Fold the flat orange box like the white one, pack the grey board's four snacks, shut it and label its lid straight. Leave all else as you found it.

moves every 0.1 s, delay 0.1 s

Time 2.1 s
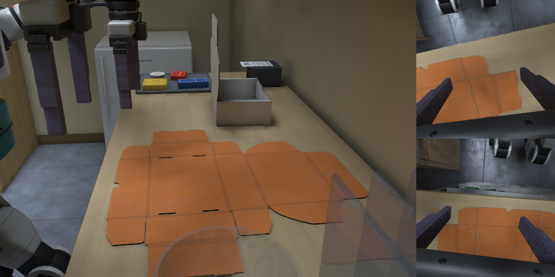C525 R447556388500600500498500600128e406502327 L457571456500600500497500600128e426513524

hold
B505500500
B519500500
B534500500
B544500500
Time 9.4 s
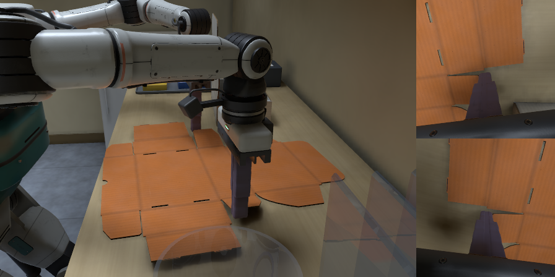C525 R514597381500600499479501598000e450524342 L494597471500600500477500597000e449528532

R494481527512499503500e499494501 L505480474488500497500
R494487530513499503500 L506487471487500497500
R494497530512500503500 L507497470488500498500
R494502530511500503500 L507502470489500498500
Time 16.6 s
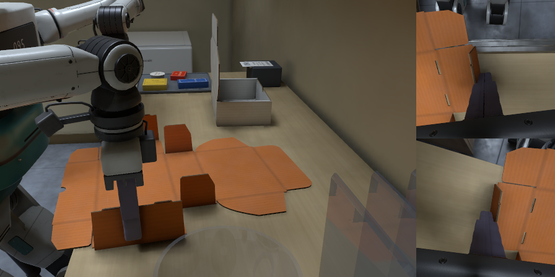C525 R472596364501600503478498598000e418526309 L450596464502600497478503597000e443524541

R503490510 L507489493
R507485515 L512484492
R512483522e517485514 L519482491
R517483527 L526482489
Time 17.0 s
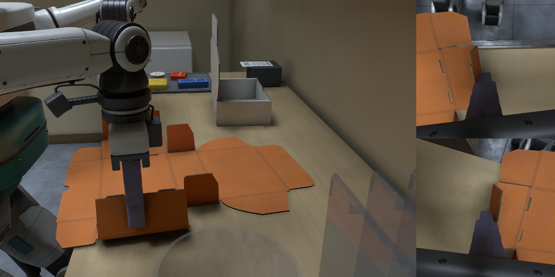C525 R474591367500600498478502598000e422523313 L452591463499600503478497597000e445522536

R522485528 L530484491
R522487526 L529486493
R520490524 L527489494
R516494520 L521492495e502496494
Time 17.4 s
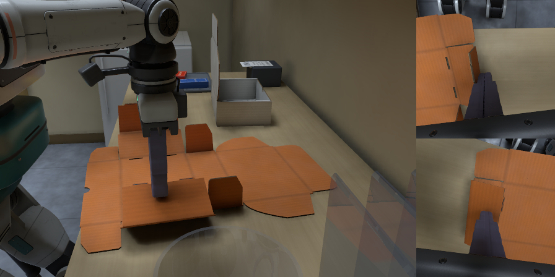C525 R483585378499600500478500597000e432517321 L464585459499600501478499598000e447520533

R509498511 L512496497
R503502498 L503501503
R504510483 L497511515
R506516472 L494516528
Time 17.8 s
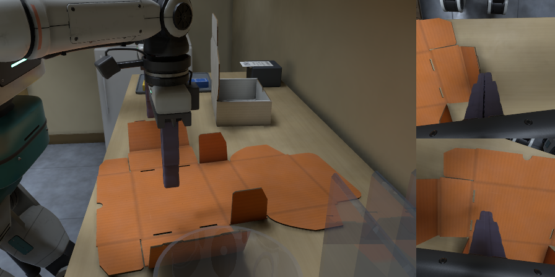C525 R486584381500600500477499597000e436516326 L468584460500600500478500598000e447519531

R508512465 L492512536
R507506462e486506486 L489506538
R501504459e482505484 L483504537
R491505463 L476505530
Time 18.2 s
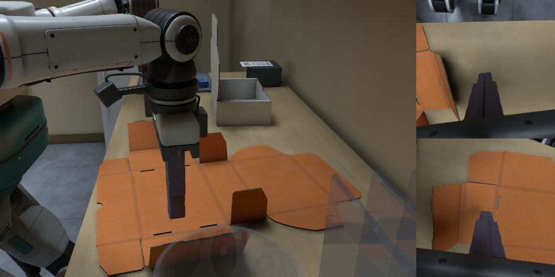C525 R489589365500600501477499597000e431520320 L464589475500600499478501598000e440523545

R472508475 L465507511
R459511488 L458511493e497497502
R456517496 L459518484
R463520500500500501500 L467520484
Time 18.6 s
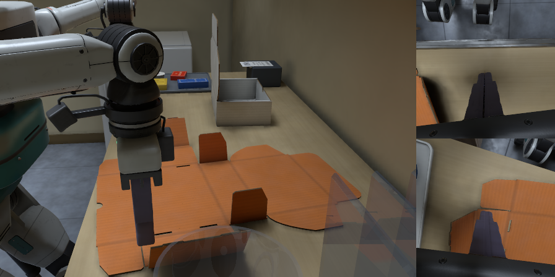C525 R476593356500600501477499597000e419525310 L448593478501600500478501598000e433524552

R480513501 L482513490
R494504501
hold
hold
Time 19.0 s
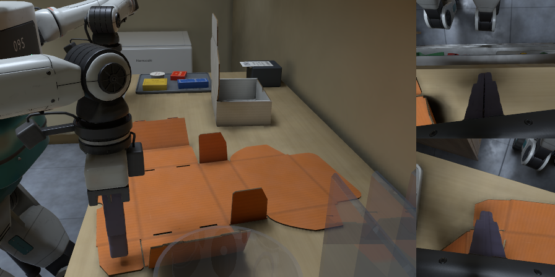C525 R469597356500600501477499597000e412529306 L441597474500600500478500598000e437525549

R504500492 L505501479500499500500
R507501484500499500500 L509501457
R509502479500498500500 L511501448500499500500
R508503481 L510502450500499500500e526496450
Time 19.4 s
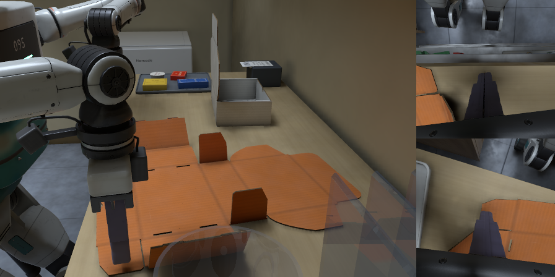C525 R471598352499600501477499597000e411529306 L444597462500600500477500597000e444524540

R506508487499499499500 L509508455e520499454
R503514491 L508514462499499500500e515506462
R502513495 L505514478e508507479
R500508500 L502509492
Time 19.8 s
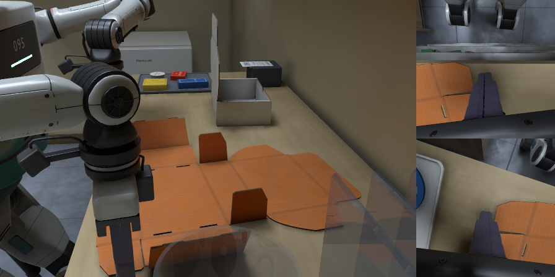C525 R473602346500600500475500597000e410531305 L448601444499600500475499597000e453524520

R498503508 L502503493
R496501515 L503501489
R495501518 L501501498
R493501523e507492504 L498501511
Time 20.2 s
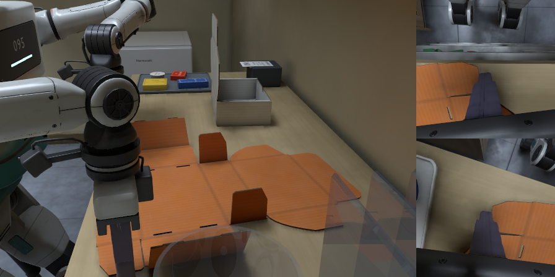C525 R472603349500600499476501597000e411531306 L448603442500600501475499597000e455525516

R488501536502501501500e511490506 L495501525499501500500
R485501545e517492509 L493501535
R485501546 L493501536498501500500
R487501541503501501500 L494501530498501500500
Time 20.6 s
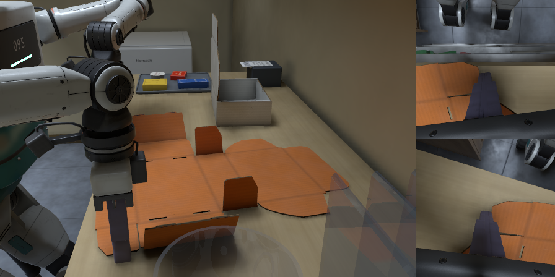C525 R468603361501600497477503597000e416528308 L446603454500600501476499597000e451525526

R491501527 L496501516499501500500
R495501515 L499501504
hold
hold
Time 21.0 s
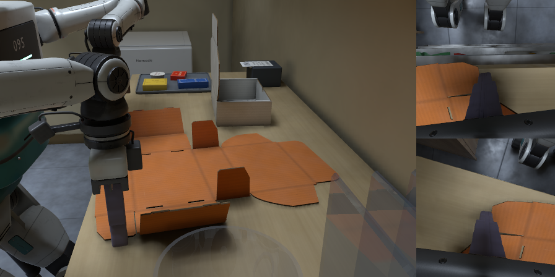C525 R466603368501600497478503598000e420526311 L444603461500600501477499597000e447525535

R498501507 L501500495
R499499505 L502499494
R500494506503499501500 L502493493
R499487507 L502487492
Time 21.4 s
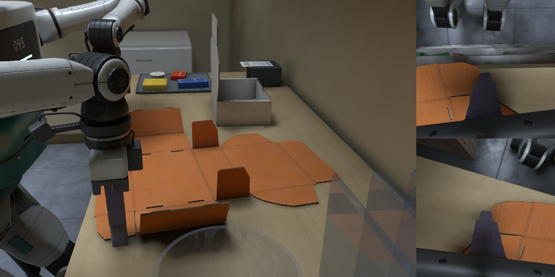C525 R466602368500600497478502597000e420526310 L444602461499600502477498597000e448525534

R498482510 L503481490
R498484509 L503483491
R502503494 L499503506
R505523480 L496522520
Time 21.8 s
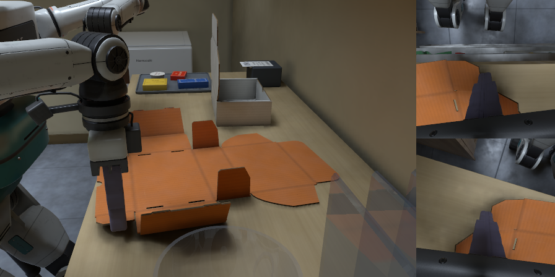C525 R466596369500600498477502597000e420524311 L445596460499600502477498597000e447522533

R501520491 L498519509e496508511
R497503512 L502503488
R497489516 L504490484
R498482511501500500500e503490504 L503482489499500500500
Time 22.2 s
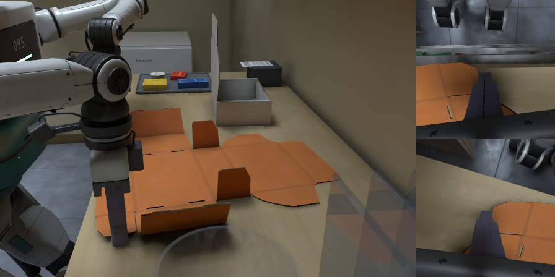C525 R466602368500600499477501597000e419527310 L444602461499600501477499597000e447525536

R496477515505500501500e499490502 L504476486495500498500
R496477519509500502500 L504476481491500498500
R495481524511500503500 L506480475488500498500
R494486528512500503500 L507486472487501497500
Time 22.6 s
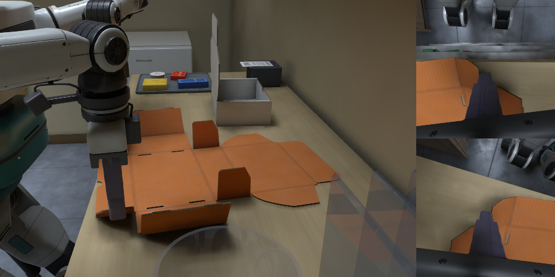C525 R465593372499600504477496597000e419524311 L445593457501600496477504597000e446521534

R493496530512501503500 L507495471488500497500
R493502530512501502500 L506502470489500498500
R493508529508500501500 L506508471493500499500
R494510527e512496508 L506511473497500499500
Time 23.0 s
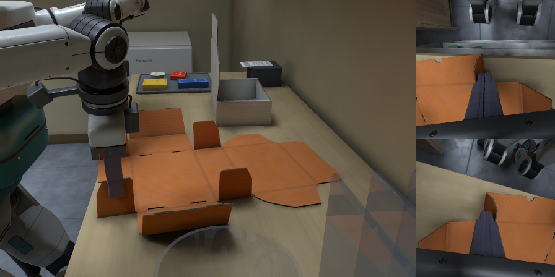C525 R462590384495598521478479595000e420524311 L448590444505598479478522595000e447523534

R495515523 L506515477
R496518519 L505518481e509506481
R497521513 L503520487e506507487
R498519508 L502519492e504508492
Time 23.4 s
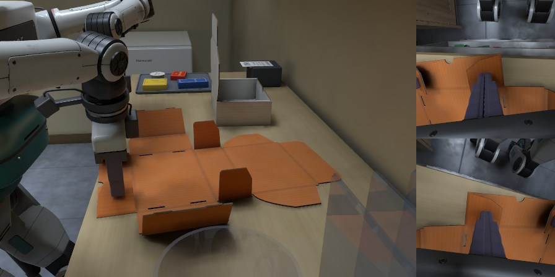C525 R460597395494597523478476595000e426524314 L451597433505597477478524594000e452526524

R499512504 L500513496
R499502502 L500502499
R500489501 L500489499
R501474503 L500472500
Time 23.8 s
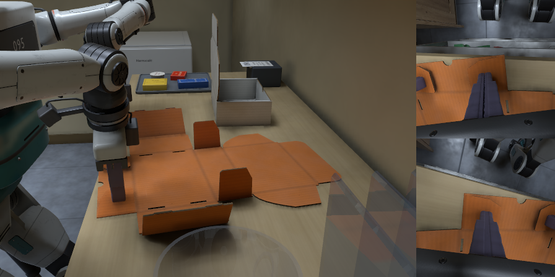C525 R459600396495597523478477595000e428525316 L451601432506597477478524594000e453528522

R505464511501500500500e504483508 L499452502
R511464524503500501500e513480516 L499443504500498501515
R519479541508500502500e523490522 L499463506501486503500
R524497554513500503500e530503526 L498488507501473505530
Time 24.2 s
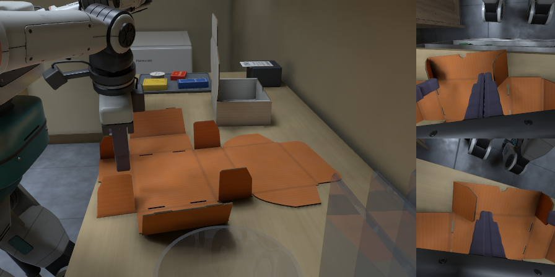C525 R463586404494596527478473594000e430519319 L451580433506597476474524593000e451519524

R526506560515500504500e532510528 L498501507501467506500
R525509559515500503500e531515529 L498502507501465506532
R521525549513500502500e525523522 L497502507502466507500
R515540536510501501500e520528518 L497502507502466507515
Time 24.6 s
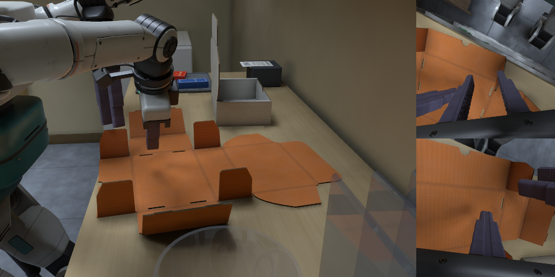C525 R473589429488588545480453586000e443522332 L450580436507598482431518570045e449513524

R508536519506501501500e511522509 L498502506501466506500
R503523505 L498501507501466506515
R501511499 L498501507502466506500
R500505499500500499500 L498502507502466506515
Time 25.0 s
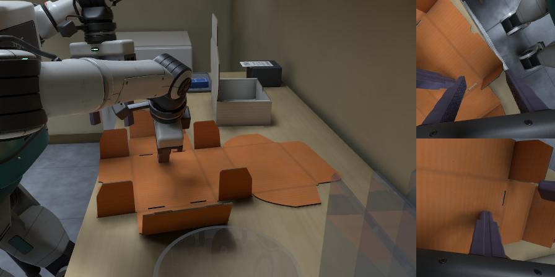C525 R476601436487585552481447582000e449530337 L449580439506599487404509527075e447509523

L498502507501466506500e495491500
L498501507501468506500e494491501
L499501504501480504500e497495500
hold
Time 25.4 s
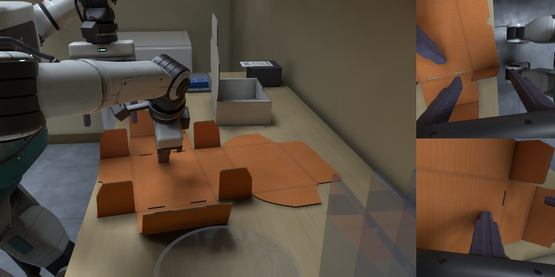C525 R476601436488585552481447582000e449531336 L448581442502600491402500479090e445506522

hold
L500500500500500500500
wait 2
R501507500 L502512501
R502509501 L503525502
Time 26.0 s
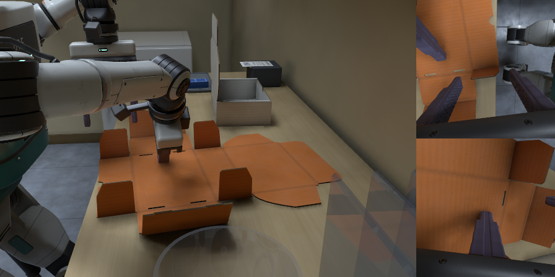C525 R476601436488585552481447582000e449531336 L448581442502600491403500477090e445505522

R503510502 L504530502
R503512502 L505527503
L509518503
L514506503
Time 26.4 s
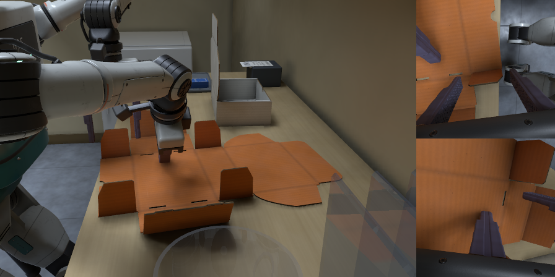C525 R477601437487584552481446582000e449531337 L449592443502600492403500477090e448511522

L517492504
L519481505
R500512500 L527478506
L534481508
